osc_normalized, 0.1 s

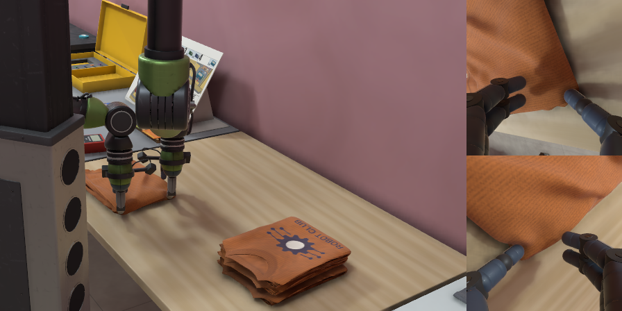R 408 -116 34, 46 22 -86, 78 37 51, 43, tips 0 -32 146, 12 28 146, -12 28 147. L 288 -31 33, 45 20 -87, -79 -37 -50, 44, tips 0 32 146, 12 -29 147, -12 -28 147. Base. Camera -1016 -623 770, 89 21 -39, 25 -97 6

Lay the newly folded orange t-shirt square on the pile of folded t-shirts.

[0.002, -0.004, 0.013, -0.016, 0.018, 0.001, -0.05, 0.000, 0.000, 0.000, 0.000, 0.000, 0.000, 0.000, 0.000, 0.000, 0.000, 0.001, 0.012, -0.004, 0.021, 0.000, -0.09, 0.000, 0.000, 0.000, 0.000, 0.000, 0.000, 0.000, 0.000, 0.000, 0.000, 0.000, 0.000]
